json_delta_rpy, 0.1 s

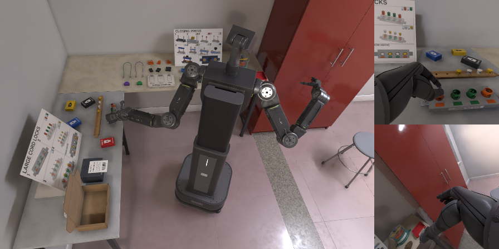R 345 -460 366, 66 68 -32, 71 -70 1, 81, tips 13 -10 103, 18 89 104, 3 90 105, -11 90 102, -24 88 86. L -126 702 61, 51 43 -75, 65 -76 0, 0, tips 13 -31 104, 14 -47 105, 5 -37 59, -8 -33 53, -18 -33 47. Base. Camera -1031 -51 1309, 63 15 -77, 30 -95 6

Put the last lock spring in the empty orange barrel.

{"right": {"position": {"x": -0.1, "y": 0.4, "z": 0.2}}, "left": {"ring": {"ring_x": 0.1, "ring_y": -0.9, "ring_z": -1.4}}}
